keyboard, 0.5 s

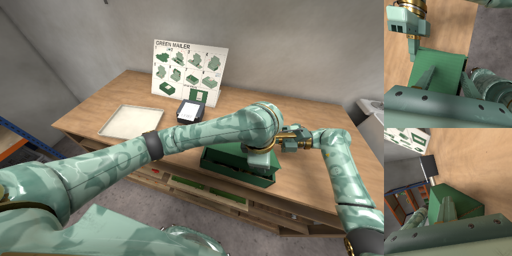R 282 435 303, -88 38 27, 37 92 -10, 0. L 223 376 186, 46 89 7, -28 22 -93, 61. Base. Head 17 50. Camera 1297, 0 77 64, 100 0 0

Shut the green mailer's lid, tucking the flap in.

L> a4 f19 s8 z29
